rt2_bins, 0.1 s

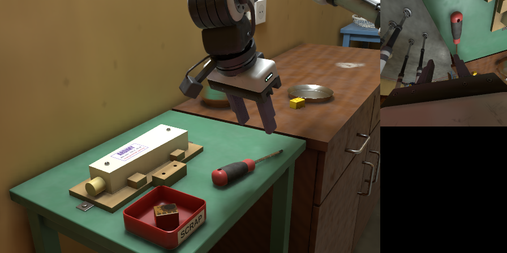R 527 183 916, -9 -41 -91, 98 -22 0, 48. Base. Camera 243 770 1179, 54 -75 -39, -82 -57 -3

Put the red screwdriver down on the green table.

0 125 128 132 128 128 128 144 128 128 128
